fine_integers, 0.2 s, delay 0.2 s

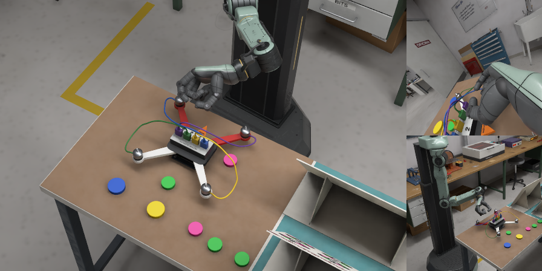R 525 112 135, 92 5 -39, 5 -100 -1, 10, tips 22 36 129, 23 77 131, 8 52 90, -13 48 79. Camera 1480 810 1650, -48 -33 -81, -57 82 0
52531,11159,13468,-25962,-585,-17120,1007,2216,3564,12878,2337,7715,13052,775,5245,8991,-1342,4840,7949

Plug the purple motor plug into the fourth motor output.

48412,10760,16101,-25961,-571,-17145,3099,2130,2136,12996,2108,9062,13153,770,5246,9001,-1340,4840,7959
